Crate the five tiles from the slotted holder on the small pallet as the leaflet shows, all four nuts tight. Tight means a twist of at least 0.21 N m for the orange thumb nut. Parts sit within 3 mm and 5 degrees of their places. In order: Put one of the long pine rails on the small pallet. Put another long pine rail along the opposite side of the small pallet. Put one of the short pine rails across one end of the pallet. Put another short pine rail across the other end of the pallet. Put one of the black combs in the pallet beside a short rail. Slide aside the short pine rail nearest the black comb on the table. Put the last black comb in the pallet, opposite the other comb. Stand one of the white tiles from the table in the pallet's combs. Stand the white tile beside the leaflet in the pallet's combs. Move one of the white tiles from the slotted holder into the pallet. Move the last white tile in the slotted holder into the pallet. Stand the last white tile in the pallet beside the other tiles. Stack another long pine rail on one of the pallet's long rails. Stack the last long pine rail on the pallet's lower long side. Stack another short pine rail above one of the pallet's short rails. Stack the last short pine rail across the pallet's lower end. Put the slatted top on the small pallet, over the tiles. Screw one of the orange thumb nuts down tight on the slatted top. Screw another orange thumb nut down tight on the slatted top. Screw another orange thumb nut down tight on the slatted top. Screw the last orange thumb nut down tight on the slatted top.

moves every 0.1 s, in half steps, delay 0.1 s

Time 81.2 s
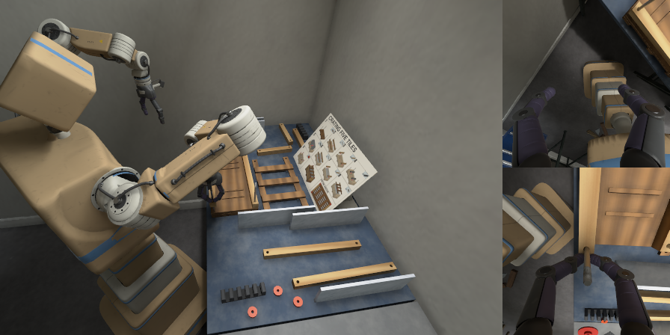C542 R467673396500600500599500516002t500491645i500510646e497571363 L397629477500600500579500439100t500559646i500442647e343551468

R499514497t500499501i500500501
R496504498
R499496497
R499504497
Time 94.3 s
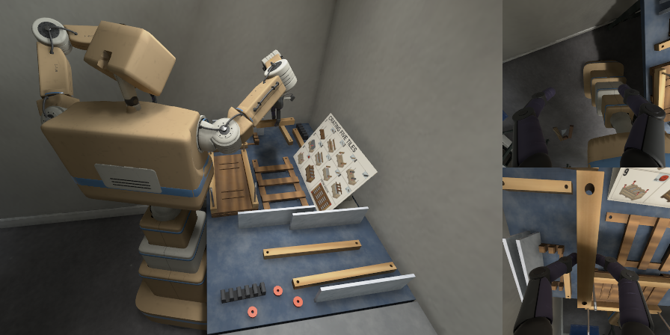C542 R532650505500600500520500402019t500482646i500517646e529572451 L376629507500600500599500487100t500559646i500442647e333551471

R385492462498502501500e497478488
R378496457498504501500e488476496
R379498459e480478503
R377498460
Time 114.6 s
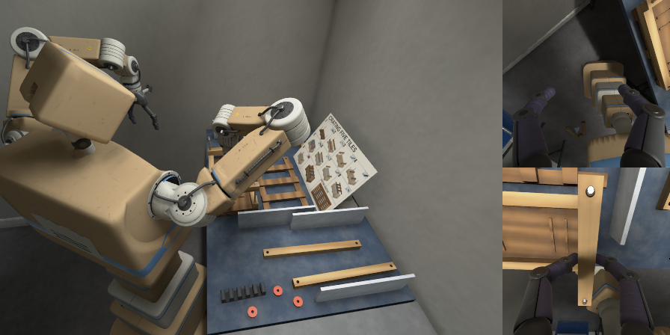C542 R488661402500600499515499401019t500482645i500518646e524570370 L392629462500600500593500462100t500559646i500442647e342551438

R499510499t500516494i500474488
R499526499t500513496i500478491
R499538499t500511497i500481493e499520518
R499546499t500509497i500484494
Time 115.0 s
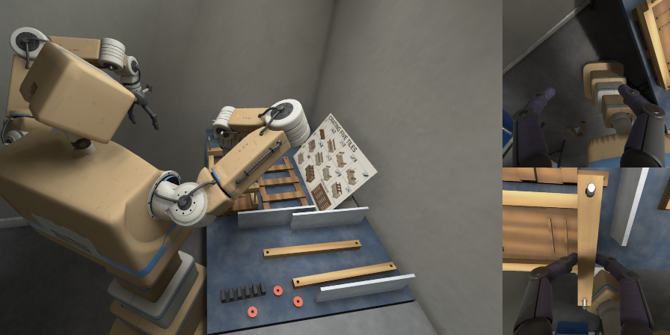C542 R488666402500600499515499401020t500481646i500518646e524573372 L392629462500600500593500462100t500559646i500442647e342551438

R499546499t500509497i500486495
R499548499t500508497i500487495
R499546499t500507498i500488496
R497536497
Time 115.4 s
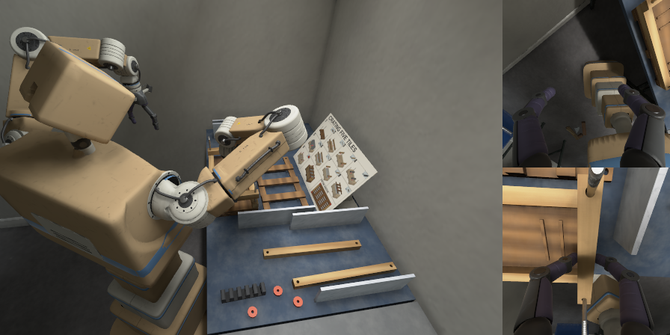C542 R488676403500600499515499401021t500481646i500519647e525579376 L392629462500600500593500462100t500559646i500442647e342551438

R497526497t500506498i500489496
R499512499
R499502499t500505498i500492497
Rt500501499i500497499
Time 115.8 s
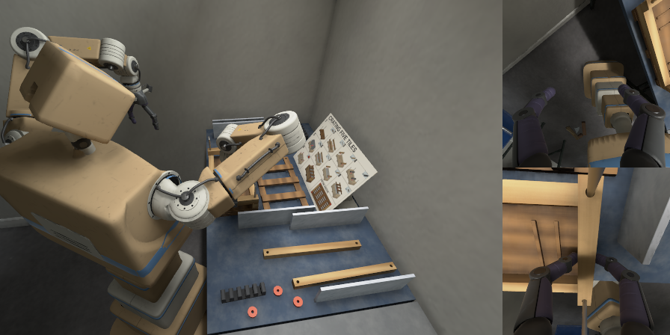C542 R488681403500600499515499401021t500481646i500519646e525582377 L392629462500600500593500462100t500559646i500442647e342551438

Rt500499500i500501500
Rt500497500i500503500
Rt500495500i500505500
hold
Ri500502500
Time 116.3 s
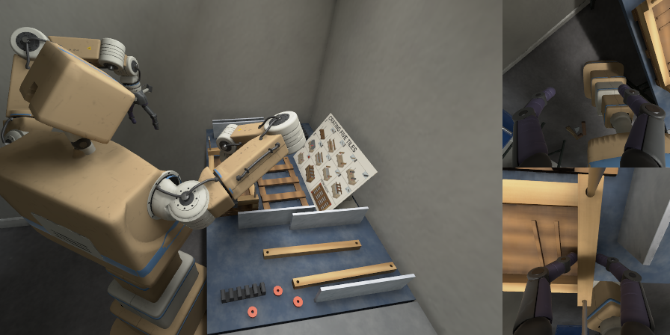C542 R488681403500600499515499401029t500477646i500523647e525582377 L392629462500600500593500462100t500559646i500442647e342551438

hold
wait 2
R499490499
R499480499
R499464499
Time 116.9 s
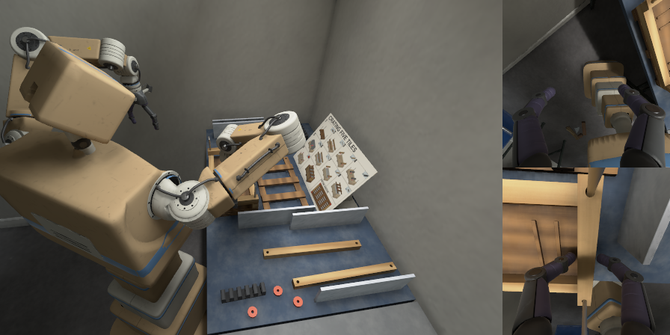C542 R488680403500600499515499401032t500475646i500524647e525581377 L392629462500600500593500462100t500559646i500442647e342551438

R499454499
R498454496
R497460497
R499474499
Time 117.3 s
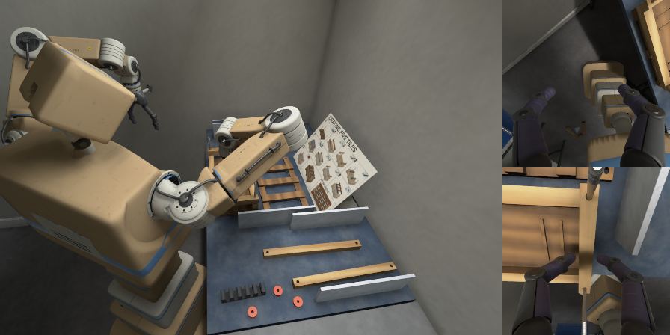C542 R488672402500600500515500401032t500475646i500524647e525576373 L392629462500600500593500462100t500559646i500442647e342551438

Re494488500
hold
hold
B500500499
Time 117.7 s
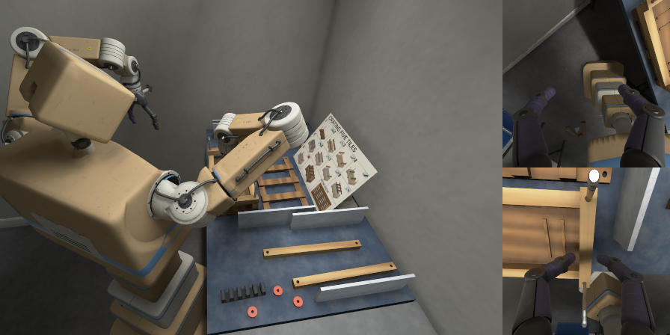C542 R488670402500600499515499401032t500475646i500524647e524574373 L392629462500600500593500462100t500559646i500442647e342551438

B497501492
B493502480
B489504465
B484505450
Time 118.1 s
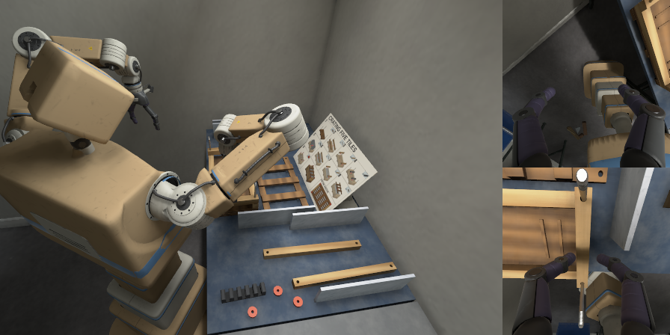C542 R488670398500600499512499401032t500475646i500524647e523574364 L395629461500600500591500459100t500559646i500442647e345551439

B481507439
B478508430
B476509424
B476509424
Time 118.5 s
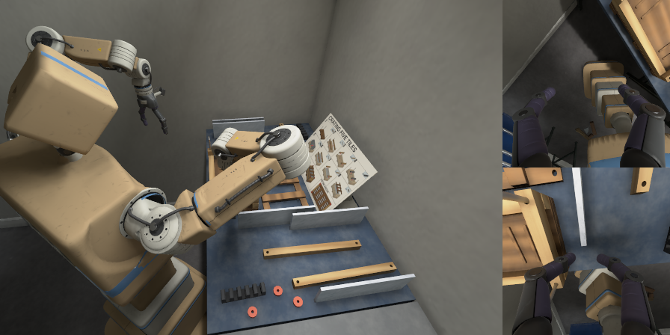C542 R489670376500600499494499400032t500475646i500524647e517574335 L408629455500600500582500443100t500559646i500442647e355551442

B476509424
B478508429
B481507439
B485505451
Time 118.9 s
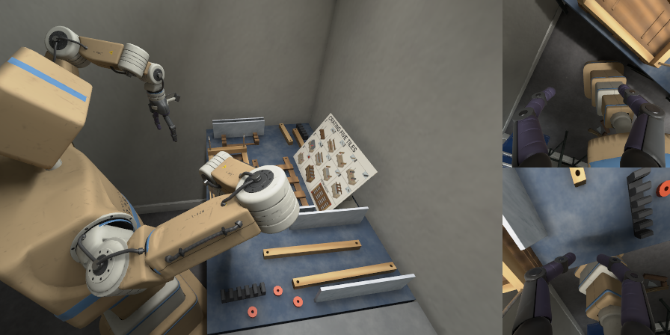C542 R484670350500600500473500404032t500475646i500524647e504574306 L422629444500600500569500427100t500559646i500442647e367551443

B489504464
B493502479
hold
hold
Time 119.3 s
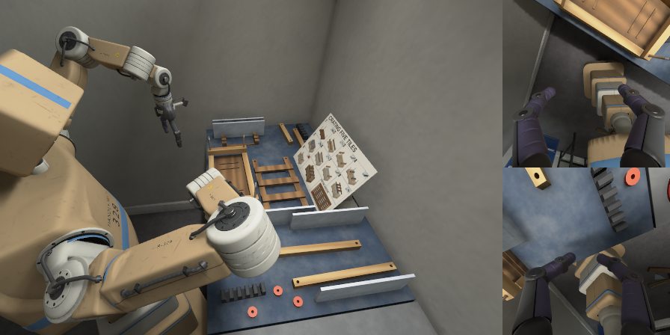C542 R481670340500600499465499406032t500475646i500524647e498574297 L427629439500600500562500422100t500559646i500442647e372551443

hold
hold
hold
R512496476500484500500t500496500i500504500
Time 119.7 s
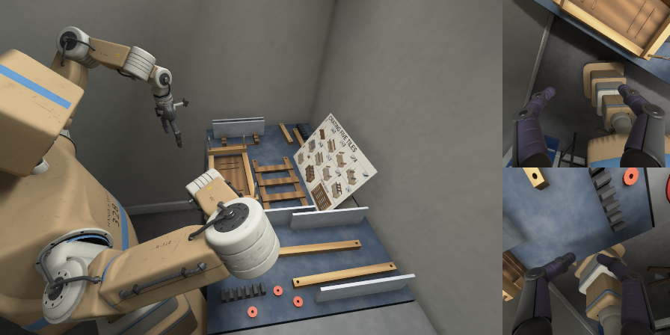C542 R481670340500600499465499406032t500475646i500524647e498574297 L427629439500600500562500422100t500559646i500442647e371551443

R531496450500466500500
R554498419502444500500
R564504405502430500500
R552530418500440500500
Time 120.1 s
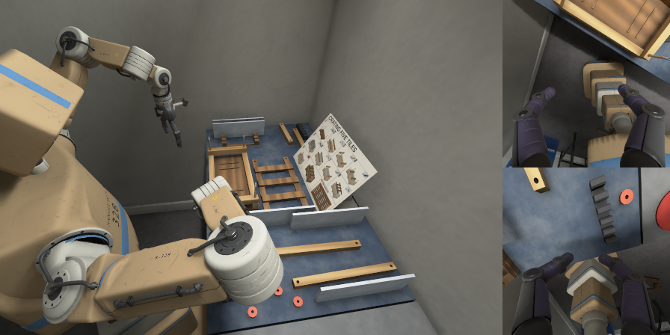C542 R489670329500600500492500400039t500471646i500528647e499577278 L427629439500600500562500422100t500559646i500442647e371551443

R531558450498460499500
R514566477499480498500
R503554495e513542507
R498530499
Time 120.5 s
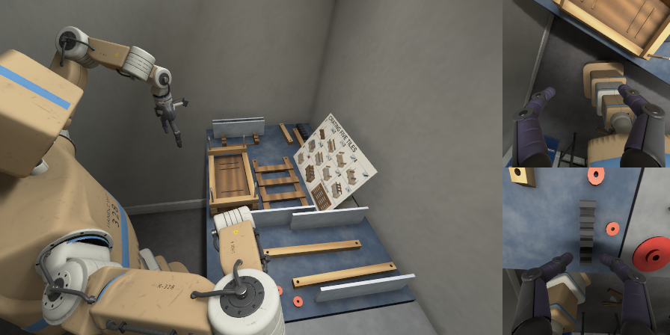C542 R495681320499600500518500402040t500471646i500528647e501586274 L427629439500600500562500422100t500559646i500442647e371551443

hold
R496498499
hold
hold
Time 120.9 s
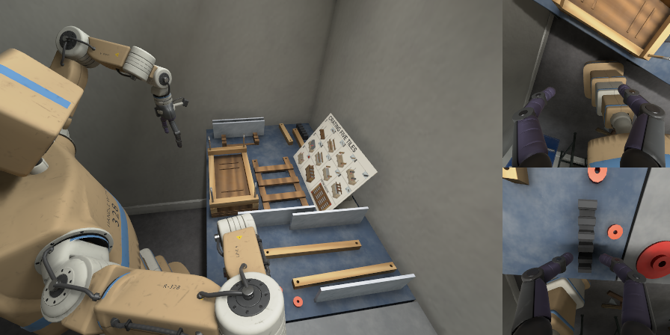C542 R495684320500600500517500402040t500471646i500528647e502587274 L427629439500600500562500422100t500559646i500442647e371551443

hold
hold
R496496501
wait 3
R498518501e505522503
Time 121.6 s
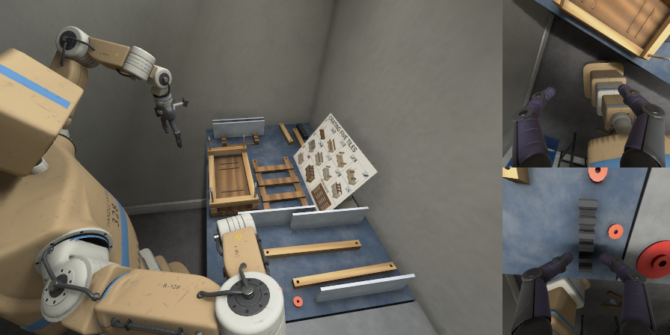C542 R495684320500600500517500402040t500471646i500528647e502587274 L427629439500600500562500422100t500559646i500442647e371551443

R496540501e509540506
R498548501
R498542499
R498532501
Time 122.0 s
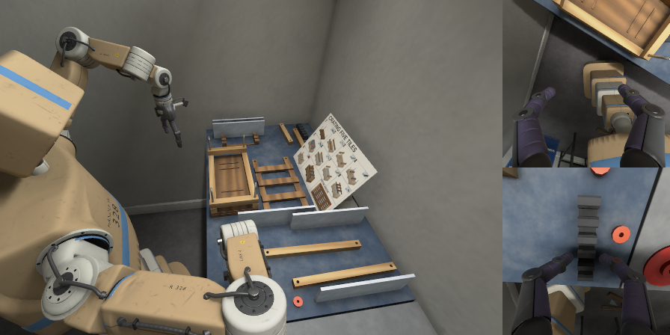C542 R495693320500600500517500402040t500471646i500528647e503594276 L427629439500600500562500422100t500559646i500442647e371551443

R496522499
R498510499e501514502
Re501512498
hold
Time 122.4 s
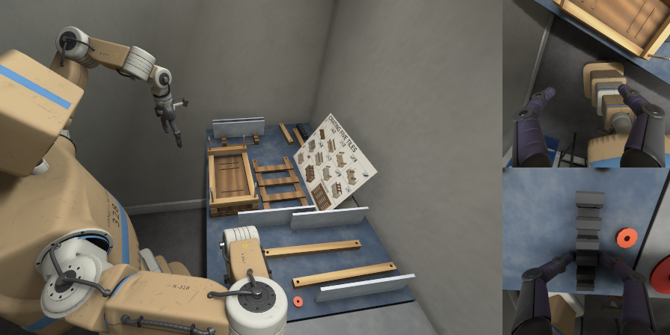C542 R495696320500600500517500402040t500471646i500528647e503597276 L427629439500600500562500422100t500559646i500442647e371551443

hold
hold
Rt500506500i500494500
Rt500503499i500496499
Rt500511497i500483495
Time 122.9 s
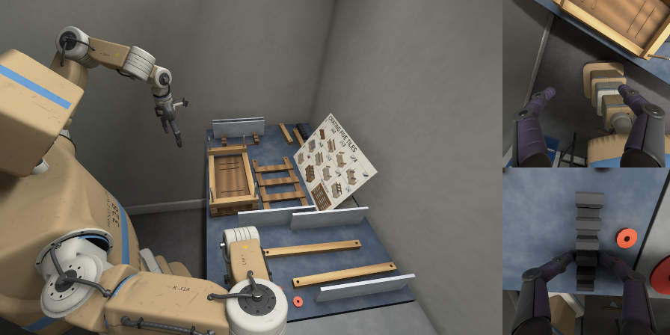C542 R495696320500600500517500402035t500474646i500526647e503598276 L427629439500600500562500422100t500559646i500442647e371551443

Rt500504500i500495500
Rt500499501i500501501
Rt500508498i500488497
Rt500519493i500472488
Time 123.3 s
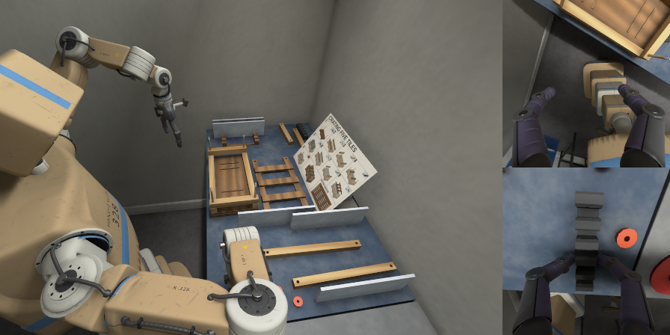C542 R495696320500600500517500402028t500477646i500522646e503597276 L427629439500600500562500422100t500559646i500442647e371551443

Rt500526488i500463480
Ri500465481
Rt500527488i500463480
hold
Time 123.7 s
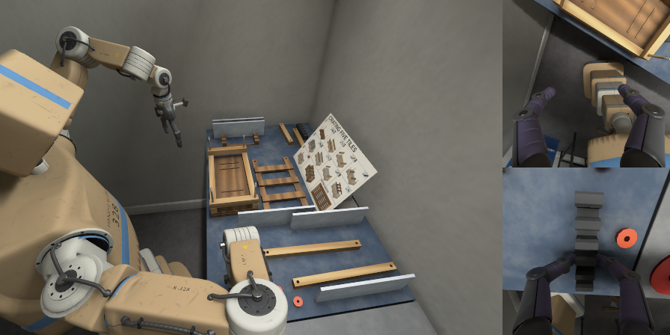C542 R495696320500600500517500402023t500479645i500519646e503598276 L427629439500600500562500422100t500559646i500442647e371551443

hold
R496488501
R496476501
R498458499
R498444499
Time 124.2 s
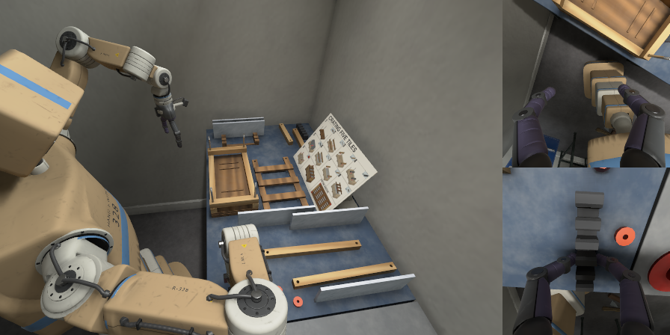C542 R495692320500600500517500402023t500479645i500519646e503595274 L427629439500600500562500422100t500559646i500442647e371551443

R498430499
R498420499
R498414501
R498414501e485444494
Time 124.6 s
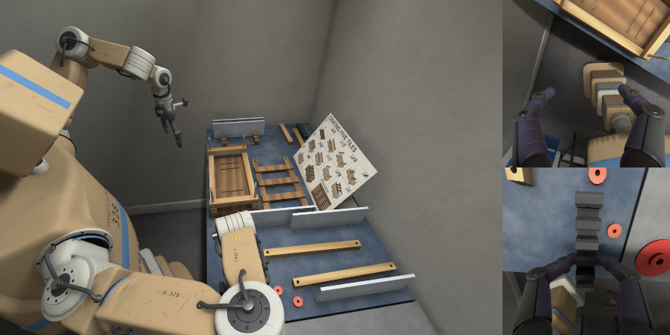C542 R495677320500600501517501402023t500479645i500519646e501588271 L427629439500600500562500422100t500559646i500442647e371551443

R496412499e481436495
R498412501e477432494
R498412501e472432497
R498416501e469434498
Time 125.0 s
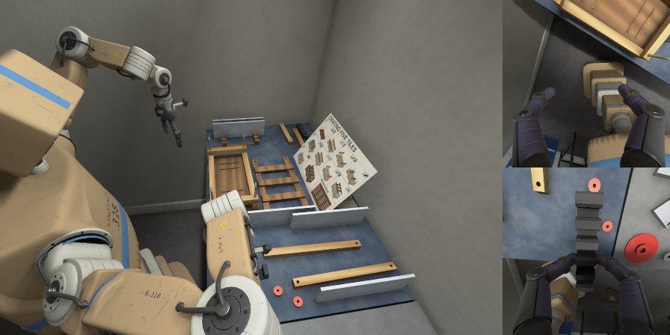C542 R495659320501600501517501402023t500479645i500519646e496575268 L427629439500600500562500422100t500559646i500442647e371551443

R496430499e476450498
R496448499e484470500
R498472499e493486504
hold
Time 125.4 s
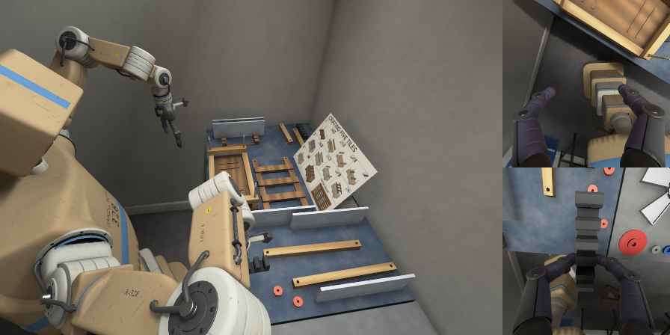C542 R495649320500600500517500402023t500479645i500519646e492567267 L427629439500600500562500422100t500559646i500442647e371551443

R498496501
hold
hold
B504501510
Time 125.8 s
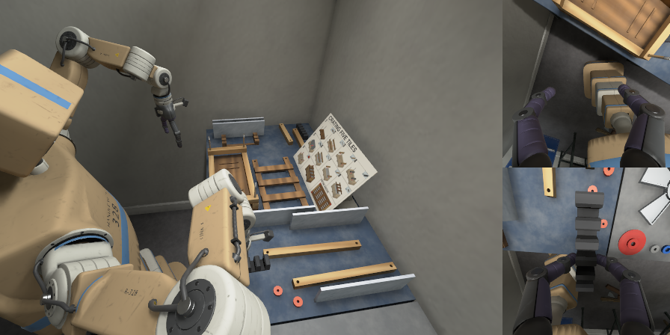C542 R495649320500600500517500402023t500479645i500519646e492567268 L427629439500600500562500422100t500559646i500442647e371551443

B511502527
B518503544
B523505558
B525506562
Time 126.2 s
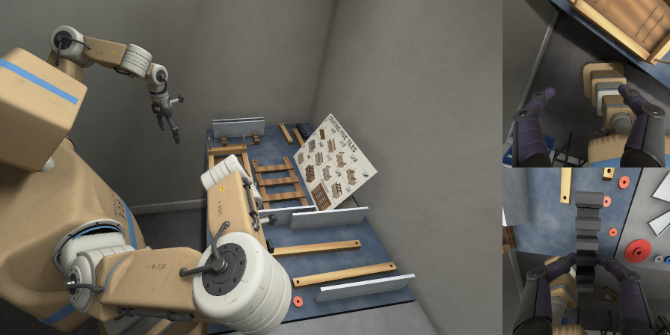C542 R501649338500600500528500404023t500479645i500519646e503567286 L420629448500600500570500429100t500559646i500442647e365551446

R494496498500500500500 B524505560
B520504549
B513503532
hold
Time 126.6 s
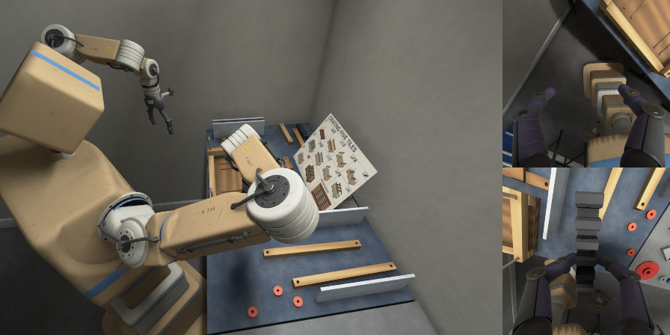C542 R505649360500600500541500409023t500479645i500519646e515567308 L410629459500600500579500439100t500559646i500442647e355551449

hold
hold
hold
hold
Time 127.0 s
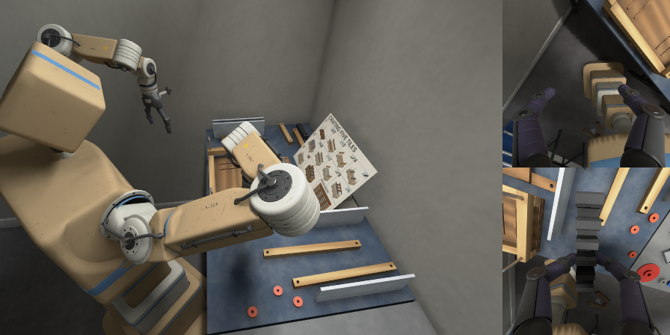C542 R505649361500600500542500409023t500479645i500519646e515567309 L409629459500600500580500440100t500559646i500442647e354551449

hold
hold
hold
R487498523500502500500
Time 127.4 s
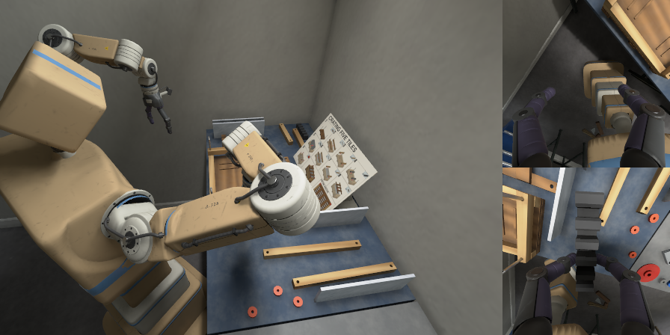C542 R505649361500600500541500409023t500479645i500519646e515567309 L409629459500600500580500440100t500559646i500442647e355551449

R477498549500506500500
R466496582500512500500
R456496604501514498500
R450498616501516498500
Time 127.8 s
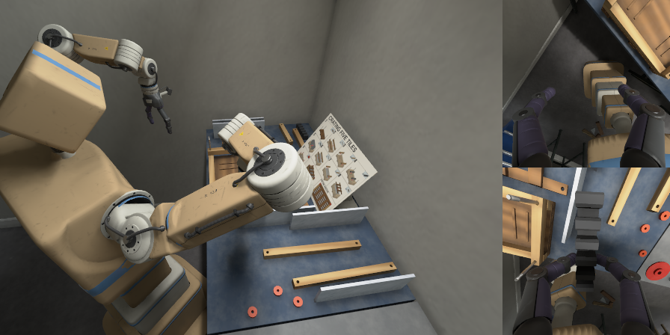C542 R499649376500600499535499406023t500479645i500519646e512564326 L409629459500600500580500440100t500559646i500442647e355551449

R450498616503516499500
R451496614502514501500e448496611
R452496613502514501500e438500608
R451496617503516499500
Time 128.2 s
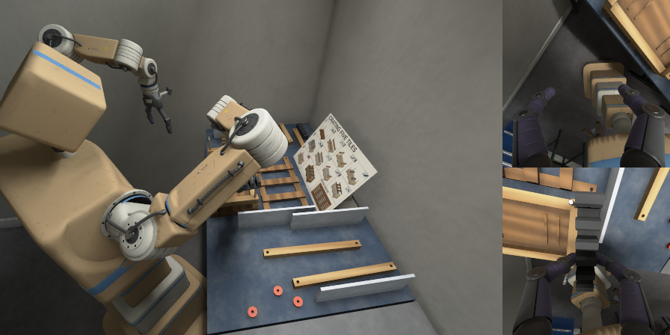C542 R489649400500600499525499403023t500479645i500519646e502563349 L409629459500600500580500440100t500559646i500442647e355551449

R453498614503516499500
R460498592503512499500
R471498569503508499500
R486496533
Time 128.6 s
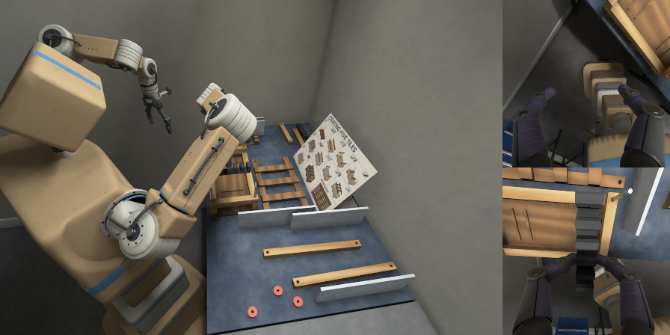C542 R481649420500600499517499401023t500479645i500519646e488566366 L409629459500600500580500440100t500559646i500442647e354551449

R495496509503502499500
hold
hold
R502498496
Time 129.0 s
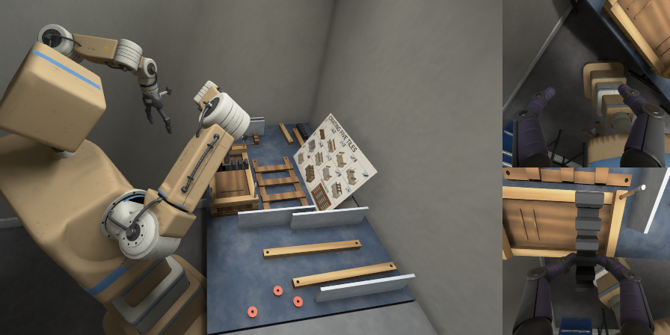C542 R481649421500600500516500401023t500479645i500519646e487566367 L409629459500600500580500440100t500559646i500442647e354551449

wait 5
R500498496
hold
R500498496
hold
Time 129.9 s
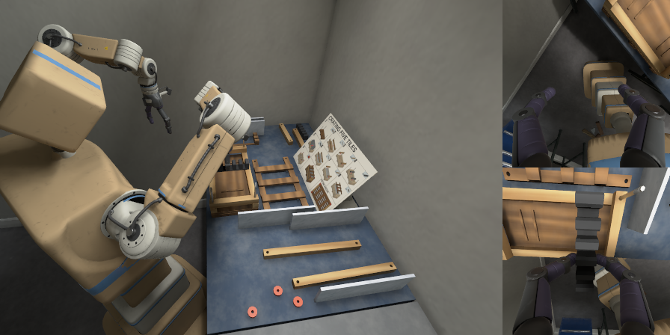C542 R481649421500600500516500401023t500479645i500519646e487566367 L409629459500600500580500440100t500559646i500442647e354551449

hold
R500512496
R500530496
R500552496
R500562496
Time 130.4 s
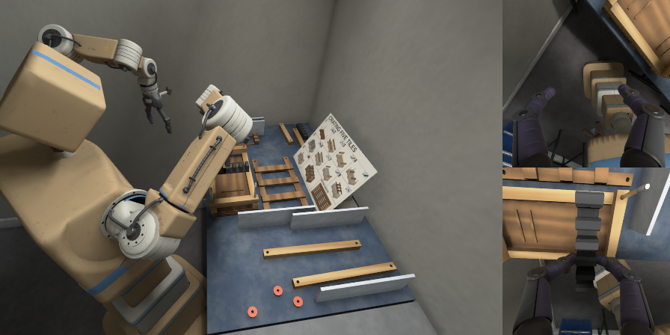C542 R481655421500600500516500401023t500479645i500519645e489569368 L409629459500600500580500440100t500559646i500442647e354551449

R500570496500500500500
R500570496
R499572497
R499566497
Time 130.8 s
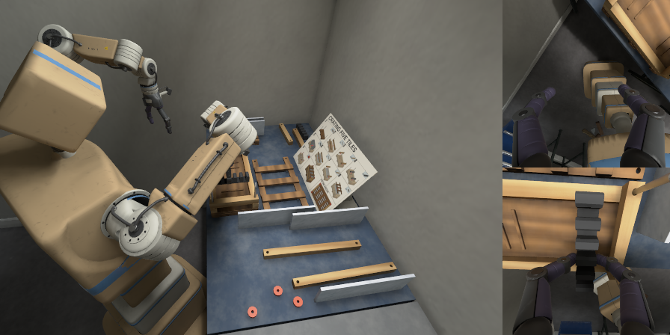C542 R481670420500600499516499401023t500479645i500519646e492578371 L409629459500600500580500440100t500559646i500442647e354551449

R500554496
R500540496
R501520498
R499506497
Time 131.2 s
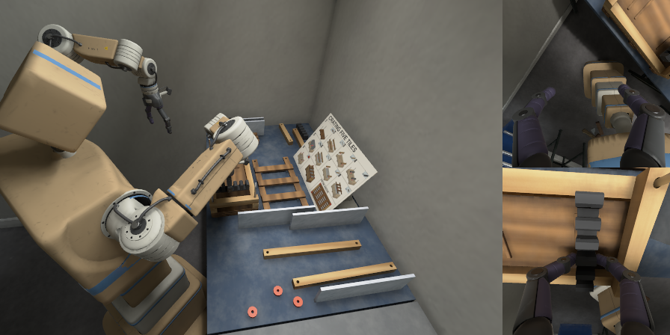C542 R482679420500600499516499401023t500479645i500519645e493584372 L409629459500600500580500440100t500559646i500442647e354551449

hold
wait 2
R499498497
R499504497
R499508497
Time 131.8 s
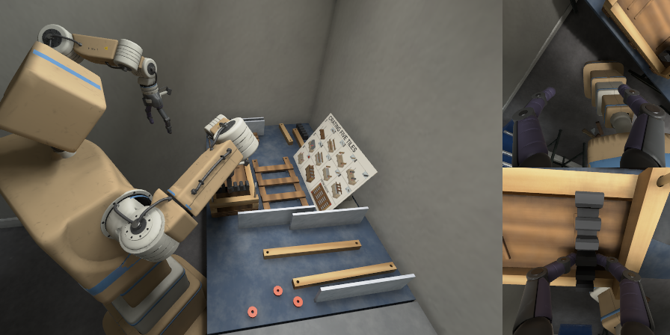C542 R482680420500600500516500401023t500479645i500519645e493585372 L409629459500600500580500440100t500559646i500442647e354551449

R499508497
R499508497
R499508497
R499508497
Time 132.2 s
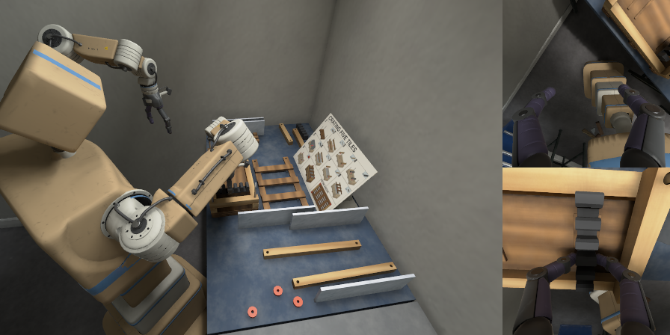C542 R482682420500600500516500401023t500479645i500519645e493586373 L409629459500600500580500440100t500559646i500442647e354551449

R499508497
R499508497
R499508497
R499508497
